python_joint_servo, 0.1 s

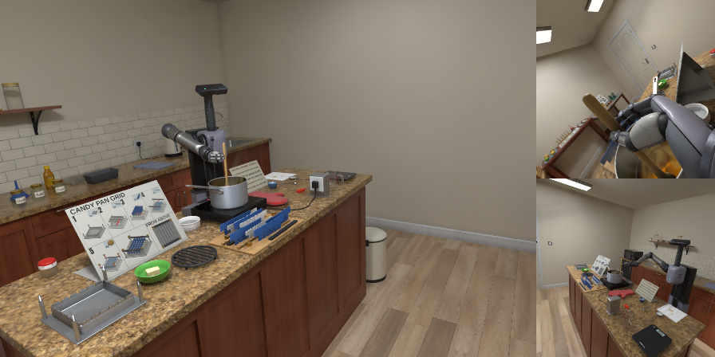R joints 138 48 25 101 -1 41 38, 668 -255 295, 86 50 -5, 50 -86 -4, 10, tips 13 24 105, 21 47 105, 6 47 105, -9 37 46. Torso joints 826. Base. Camera 2352 -1130 657, -80 54 -26, 58 81 -8
arm.servo_j([2.416, 0.846, 0.436, 1.763, -0.019, 0.707, 0.669])
arm.gripper.move(0.010)
arm.move_thumb(0.013, 0.024, 0.105)
arm.move_index(0.021, 0.047, 0.105)
arm.move_middle(0.006, 0.047, 0.105)
arm.move_ring(-0.009, 0.037, 0.046)
torso.move(0.826)
base.move(0.000, 0.000, 0.000)

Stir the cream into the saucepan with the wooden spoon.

arm.servo_j([2.455, 0.938, 0.400, 1.748, -0.088, 0.632, 0.664])
arm.gripper.move(0.000)
arm.move_thumb(0.017, 0.052, 0.094)
arm.move_index(0.018, 0.034, 0.100)
arm.move_middle(0.004, 0.033, 0.097)
